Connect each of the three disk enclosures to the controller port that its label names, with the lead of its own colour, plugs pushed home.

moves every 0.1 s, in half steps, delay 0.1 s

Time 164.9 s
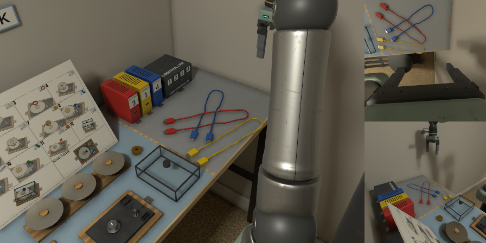C540 R559616465500600500564500577110e545553376

hold
R499500498
R497500495 B500498500
R493500493 B500495500
R492500491 B500493500
R490500488 B500491500
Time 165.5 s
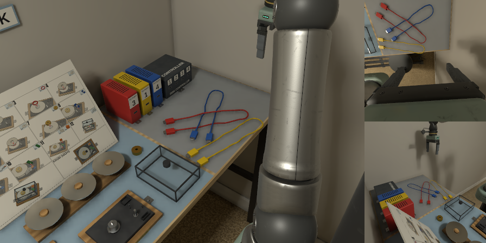C540 R559616465500600500564500577110e546552376

R487500484 B500489500
R486500483 B500488500
R483500480 B500487500
R480500477 B500486500
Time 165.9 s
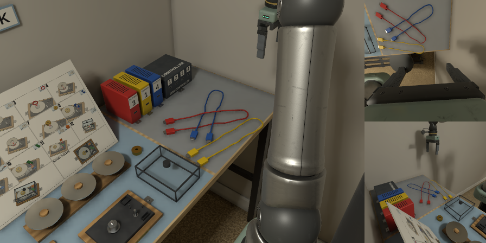C540 R559616465500600500564500577110e547551376

R483500478 B500485500
R482498476 B500484500
R480500477 B500484500
R481500479 B500485500
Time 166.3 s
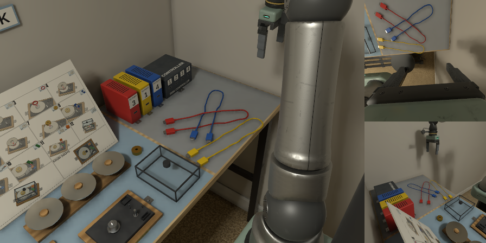C540 R560616465500600500564500577110e550548376

R481500479 B500486500
R484500479 B500487500
R485500481 B500488501
R487500484 B500489501
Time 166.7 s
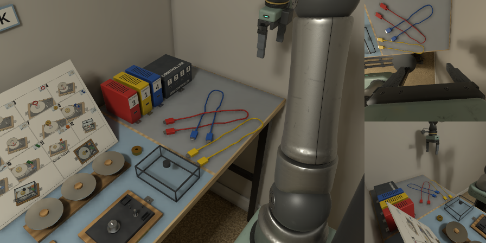C540 R560616466500600500564500577110e553547376

R489498486 B500491500
R492500491 B500493499
R493500493 B500495500
hold
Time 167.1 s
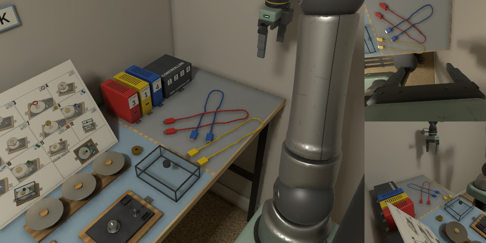C540 R560616466500600500564500577110e555546376

hold
hold
hold
R477514501501492502493
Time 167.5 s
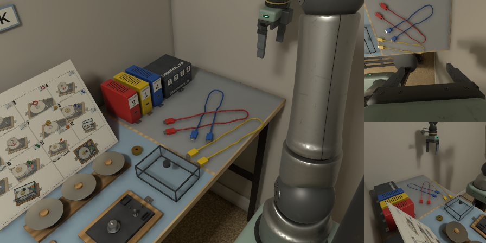C540 R559616466500600500563500577110e555545376

R452528503502484503480
R425544506502474503500
R407554508503468505487
R397560507504466507500
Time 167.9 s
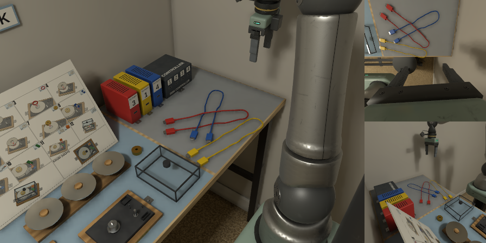C540 R550622466498600501554500584090e554546377

R396562505503464508486
R396562505503464508500
R396562505503464508488
R398560504503466508500
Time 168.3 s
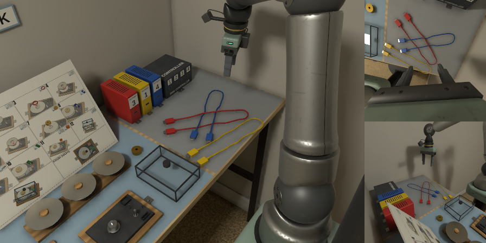C540 R527636468493600502529500596063e550548383

R398562504501466509489
R401566505501466509500
R403568505501466509492
R405572504501468509500
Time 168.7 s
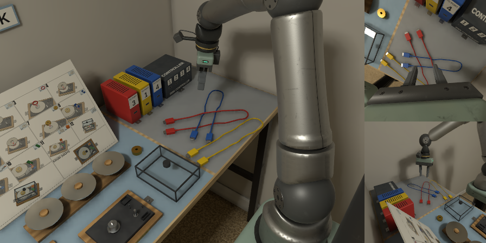C540 R505650469486599500503500600040e545553394

R410574504500470507497
R420574502499474506500
R436570501499478506500
R456554502500484504500
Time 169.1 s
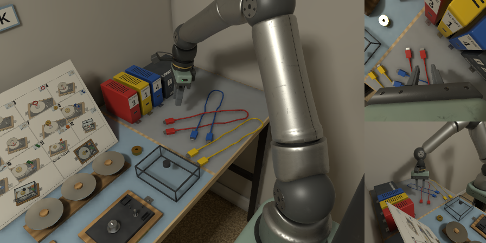C540 R485666470482598496480501598029e538562406

R473536503502490503500
R488516500501496502500
R497504499
hold
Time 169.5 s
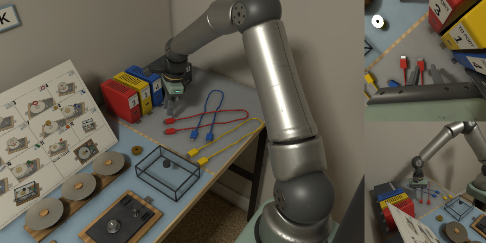C540 R478675470480598494472500596029e534568412

hold
hold
R505510490
R510520479500502500500
R510526482
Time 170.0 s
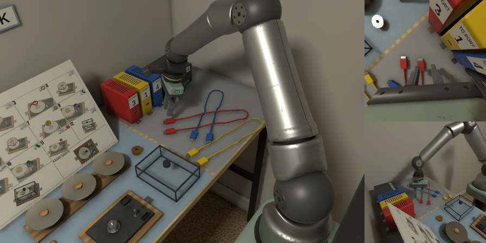C540 R479675469480598494472500596029e535567412

R507528488
R504528495
R501522497
R500514500
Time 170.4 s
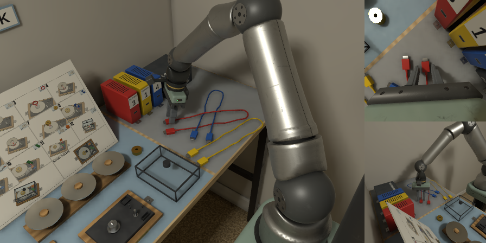C540 R480681466480598494473500596029e535568413

hold
R500500500
R500498500500500500471
hold
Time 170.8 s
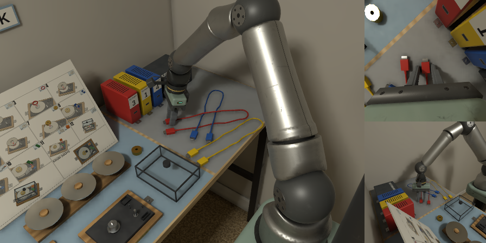C540 R480683466480598494473500596029e534569413

R500500500
hold
hold
hold
R504478507500508500500
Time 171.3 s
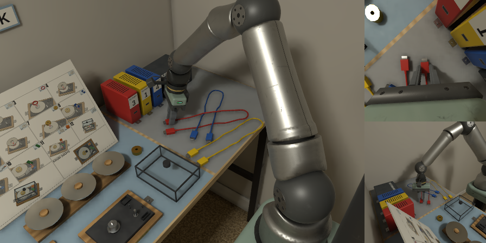C540 R480683466480598494473500596020e534569413

R512456518500520500500
R529450545500536500500
R543458574498550501500
R554476594499556503500
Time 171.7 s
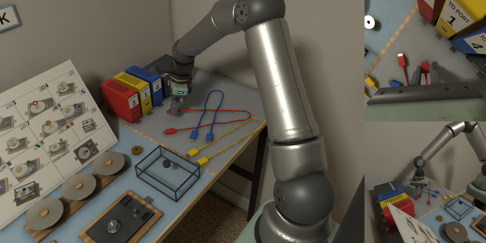C540 R485674473479598498493500600020e536566411

R556492602501556502500
R557502603500554500500
R555502603500554500500
R545504595503552501500
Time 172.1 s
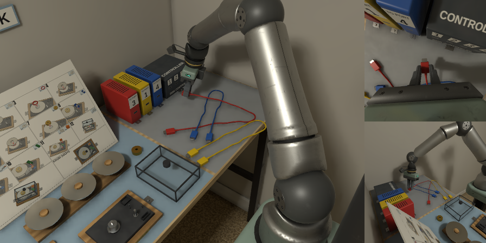C540 R497672495479598507534501594020e537571416

R531506585503546501500
R509506561503534501500
R494506539500522500500
R492502517500510500500
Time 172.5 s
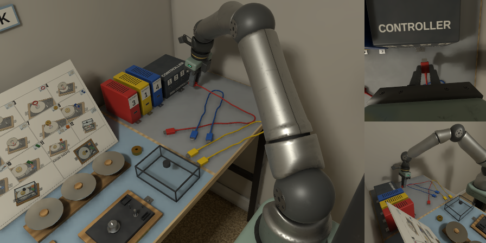C540 R502674511482597514561500579020e535579423

R496502505
hold
hold
hold
R489500509
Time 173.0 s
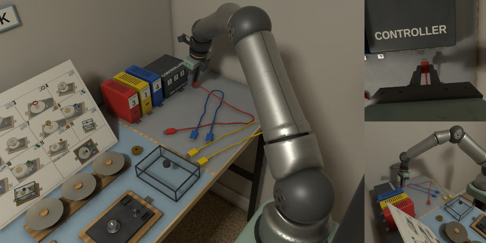C540 R501674513482597514563500577020e534581424

R478500517
R478502517
R484500513
R488498510
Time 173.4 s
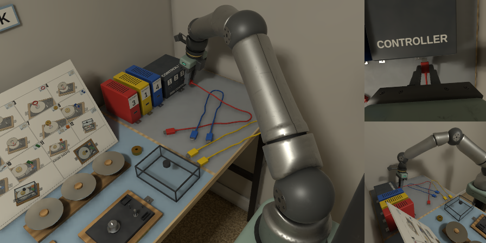C540 R497674515482597514563501577020e532585426

R489500509
R488500510
R483500514
R479502516
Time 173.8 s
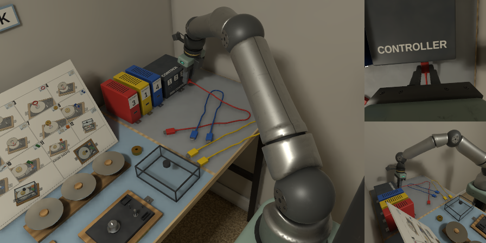C540 R496674517483598513563501577020e531587428

R476502518
hold
hold
R490502507
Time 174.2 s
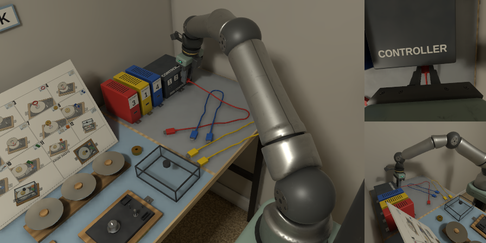C540 R495674518484598512564501577020e529590429

R497502502505500504510
R497502499
hold
hold
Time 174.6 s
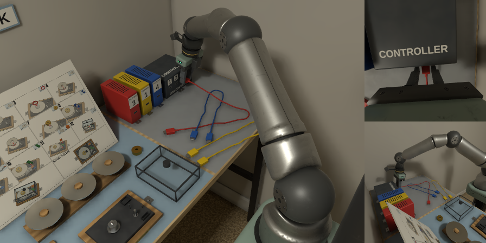C540 R494674518483598514563501577030e530588428

R503500501
hold
hold
hold
